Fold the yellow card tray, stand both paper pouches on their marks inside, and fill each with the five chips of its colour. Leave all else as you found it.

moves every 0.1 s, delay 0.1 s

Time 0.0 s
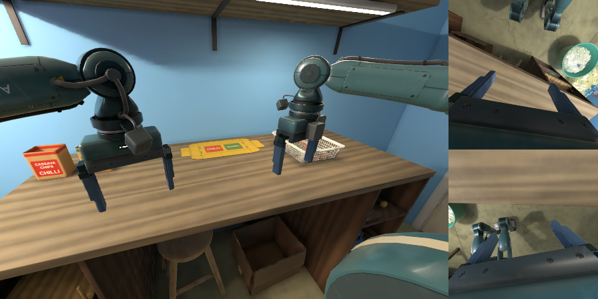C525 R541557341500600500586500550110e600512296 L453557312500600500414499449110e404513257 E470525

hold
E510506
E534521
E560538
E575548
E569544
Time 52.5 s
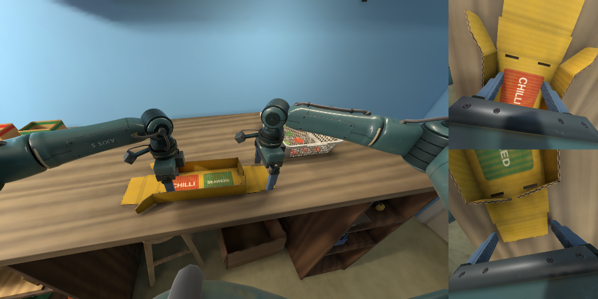C538 R527602343500600500486500599110e593545306 L455604334500600500486500599078e397544287 E490538

R499508501
R500508502
R500508502
hold
R500506501
hold
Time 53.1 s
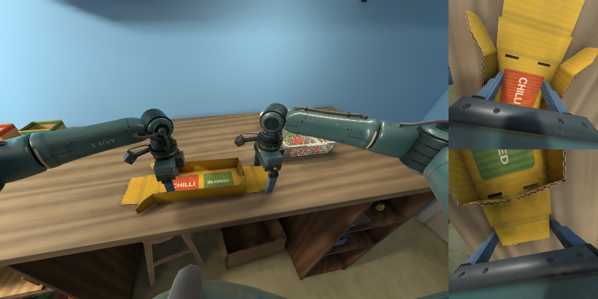C538 R527605343500600500486500599110e593546307 L455604334500600500486500599078e397544287 E490538

hold
R500506501500500500495
hold
hold
R500506502500500501495
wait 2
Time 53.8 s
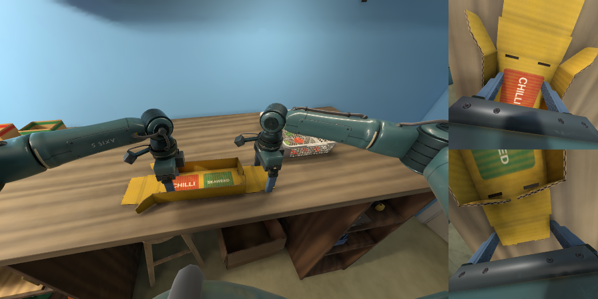C538 R527605343500600500486500599106e593546307 L455604334500600500486500599078e397544287 E490538

hold
R500504502
R500502502500500499500
R500499502500500498500
R500494502500500497500
R499490501500500495500
R497487501501500493500
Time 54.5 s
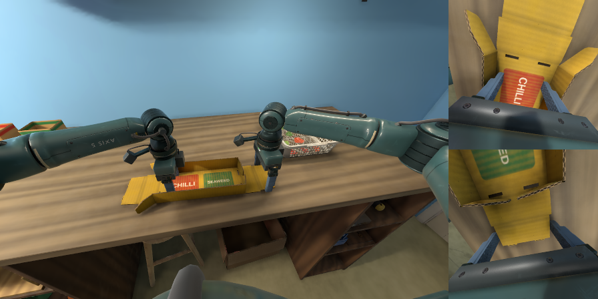C538 R527604343502600500486500599105e592546307 L455604334500600500486500599078e397544287 E490538

R495484501501500492500
R492483500501500491500
R489482500502500491500e479486510
R487484499502500490500e477484510
R485486499502500490500e474486510
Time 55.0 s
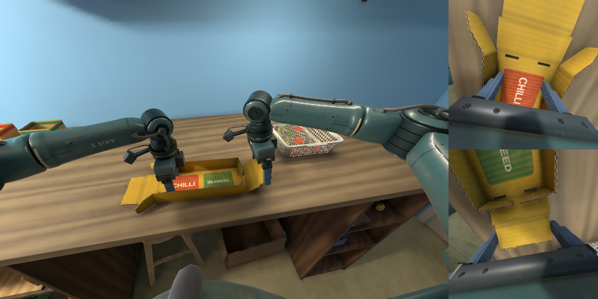C538 R524595343518598502486501599106e583540312 L455604334500600500486500599078e397544287 E490538

R487490499501500493500e479488507
Re490493503
hold
hold
R504501502500499503510
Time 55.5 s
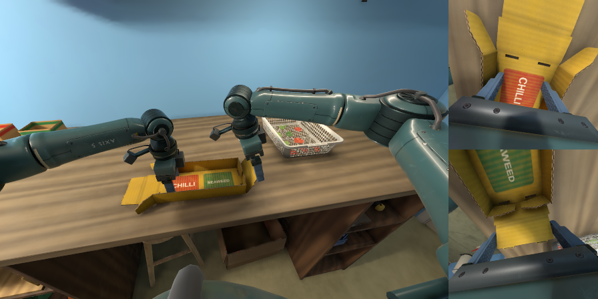C538 R519591342529596503487501599105e575535315 L455604334500600500486500599078e397544287 E490538

R510503503499499508500
R518507504498500513500
R525512505498500516500
R528516505498500518500
R526518505497500518500
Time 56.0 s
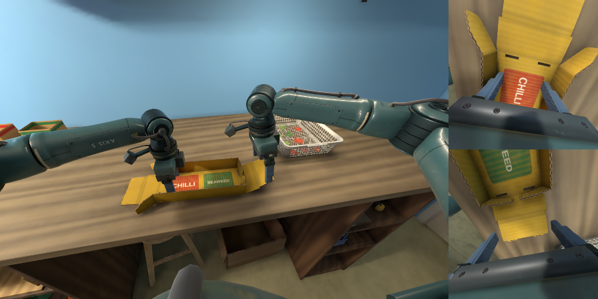C538 R527593343512599502486500599110e588539309 L455604334500600500486500599078e397544287 E490538

R520518505497500517500
R514516504498500514500
R507510503499500508500
R502505502
hold
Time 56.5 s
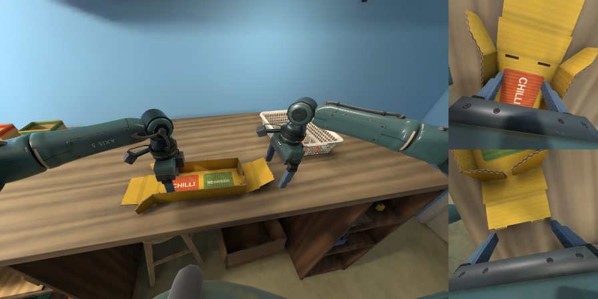C538 R537601345485599498486500599110e603545298 L455604334500600500486500599078e397544287 E490538

hold
R499502506499498503460
R499504509499496506460
R498504501500495506460
R496501490501493505464
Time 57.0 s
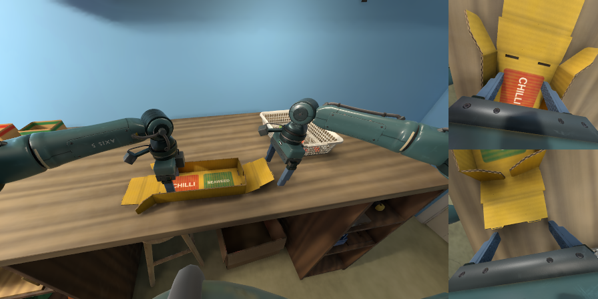C538 R537602346480598497483500599096e604546298 L455604334500600500486500599078e397544287 E490538

R492495486502490503500
R488489487504487501500
R485486490508485499500e500491501
R482486490512484498500
R479486492515483497500
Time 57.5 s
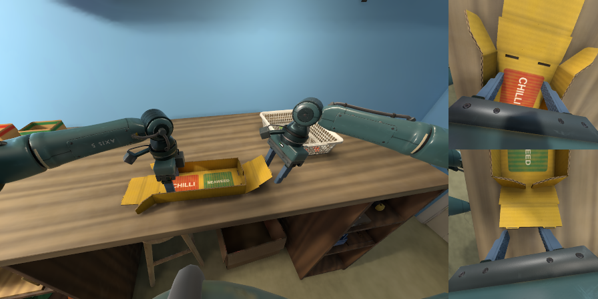C538 R532597340476597500464491593060e606545296 L455604334500600500486500599078e397544287 E490538

R477488494516481497500
R477489498515481496500
R477491501512482495500
R476495502509486499500
R475499501507491504500
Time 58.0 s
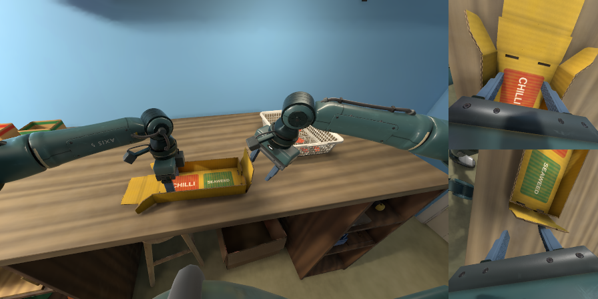C538 R520590337479596519435472571060e602542300 L455604334500600500486500599078e397544287 E490538

R477503499503496503500
R479506498499499499500
R483508499494498495500
R488510500491497491500
R493511500488497487500
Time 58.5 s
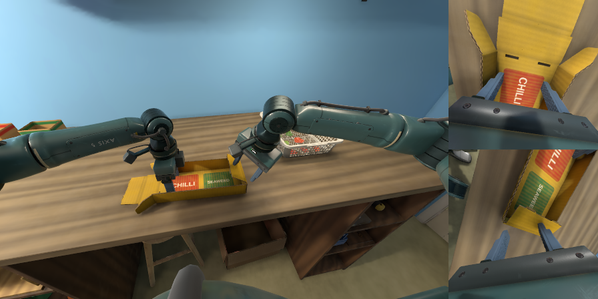C538 R510591337477595522430468564060e594542306 L455604334500600500486500599078e397544287 E490538

R496510500486498484500e465493519
R499510501485499482500e462493517 Le499506499
R500510502484499482500e460495515
R500511503484498481500
R500512504484496481500
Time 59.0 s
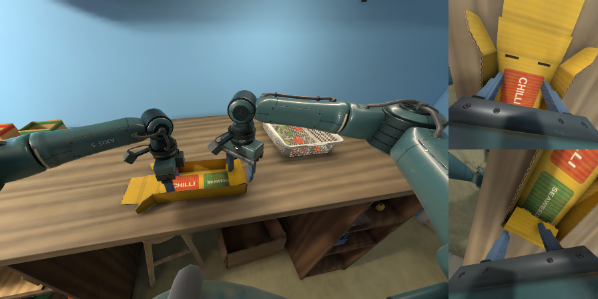C538 R507595336503600498423503564060e575540315 L455604334500600500486500599078e397544287 E490538

R500512504485497482500e457500508
R501511503488501485500e463495505
R502508502492509490500e477491502
R503506502496516495500e493494500
R504505500498520497500e502499500
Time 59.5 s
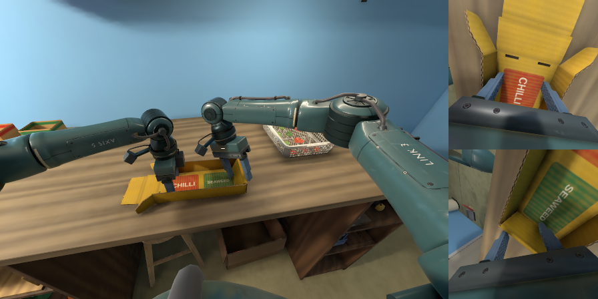C538 R508598337534590474429543555063e556537319 L455604334500600500486500599078e397544287 E490538

R504505500499521497500
R503505500498515497500
R502504500496508496500
R502502501492502492500e480498501
R503500503488499489500e466496501
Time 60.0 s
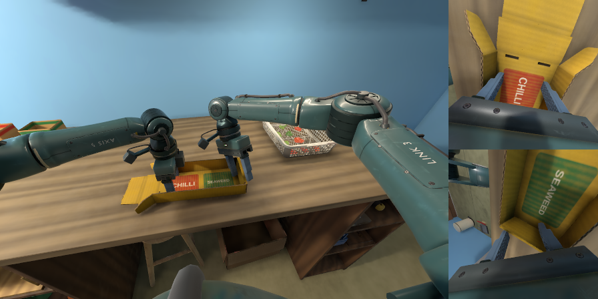C538 R509598337529588462445548568061e557537319 L455604334500600500486500599078e397544287 E490538

R502497504487502488500e463499499
R501496504487505489500e462501497
R500496503492512493500e474496498
R499498500499522498500e502492500
R500500500502522500500
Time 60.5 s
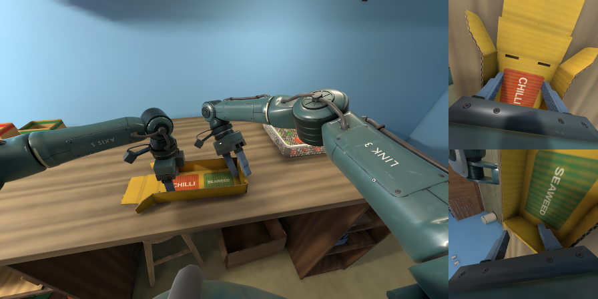C538 R509597337539572444457569559061e540535318 L456603334500600500486500599078e398544287 E490538

R502500501501513499500
hold
hold
R505504501506502501500
R506508500511503503500
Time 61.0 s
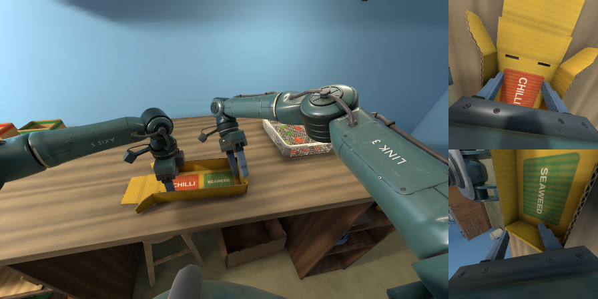C538 R508596336527574438469567567061e543534318 L456603334500600500486500599078e397544287 E490538

R506510500509503502500
R506512501504502500500
R506514501503501499500
R506517501504501499500
R506517500
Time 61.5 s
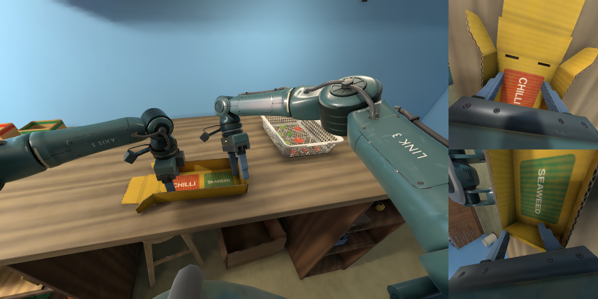C538 R508597336521581446468558575061e551530318 L456603334501600500486500599078e398544287 E490538

R506517500
hold
R506516500
R505511501500500498500 L499511500
R504507501498499498500 L499507500
